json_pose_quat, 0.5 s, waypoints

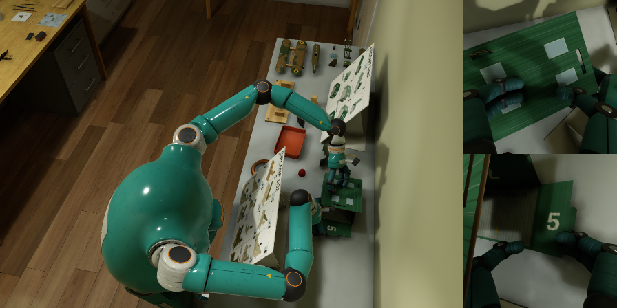R 549 76 28, 46 20 -86, -5 -97 -25, 49, tips 0 -31 129, 12 30 130, -12 40 134. L 606 168 99, 8 -54 -84, -62 -69 38, 45, tips 0 32 130, 12 -30 131, -12 -31 129. Base. Camera 244 -774 1393, -2 65 -76, 100 1 -2
{"right": {"position": [0.549, 0.076, 0.028], "rotation": [0.117, -0.964, 0.053, -0.233], "gripper": 0.049, "thumb": [0.000, -0.031, 0.129], "index": [0.012, 0.030, 0.130], "middle": [-0.012, 0.040, 0.134]}, "left": {"position": [0.606, 0.168, 0.099], "rotation": [0.253, 0.909, -0.305, 0.129], "gripper": 0.045, "thumb": [0.000, 0.032, 0.130], "index": [0.012, -0.030, 0.131], "middle": [-0.012, -0.031, 0.129]}, "base": [0.000, 0.000, 0.000]}

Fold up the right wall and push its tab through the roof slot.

{"right": {"position": [0.553, 0.099, 0.055], "rotation": [0.135, -0.958, -0.009, -0.251], "gripper": 0.040, "index": [0.012, 0.031, 0.130], "middle": [-0.012, 0.020, 0.127]}, "left": {"position": [0.605, 0.168, 0.086], "rotation": [0.262, 0.907, -0.305, 0.124], "gripper": 0.056, "thumb": [0.000, 0.031, 0.130], "index": [0.012, -0.030, 0.130], "middle": [-0.012, -0.050, 0.137]}}
